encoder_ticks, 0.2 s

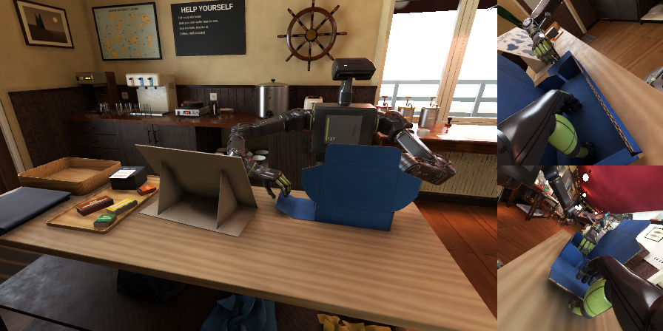R joints 72 59 -77 76 142 -73 -85, 484 -241 50, 0 40 -92, 1 92 40, 40, tips 15 19 125, 21 74 126, 4 74 126, -12 75 122, -28 77 109. L joints 59 29 -51 88 86 -82 -43, 485 66 17, 1 0 -100, 1 100 0, 70, tips 15 -4 124, 21 -89 126, 4 -89 125, -12 -90 122, -28 -92 108. Torso joints 326. Base. Camera 1386 -122 518, -90 -25 -36, -26 97 -1
2869,2718,1171,2917,3666,1221,1079,40,15,19,125,21,74,126,4,74,126,-12,75,122,-28,77,109,2714,2373,1465,3055,3022,1120,1561,70,15,-4,124,21,-89,126,4,-89,125,-12,-90,122,-28,-92,108,326,0,0,2048

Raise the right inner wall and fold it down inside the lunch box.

2846,2709,1173,2902,3663,1227,1057,40,15,19,125,21,74,126,4,74,126,-12,75,122,-28,77,110,2713,2365,1446,3046,3000,1117,1568,76,15,-4,124,21,-94,125,3,-96,127,-12,-90,122,-27,-92,108,326,0,0,2048
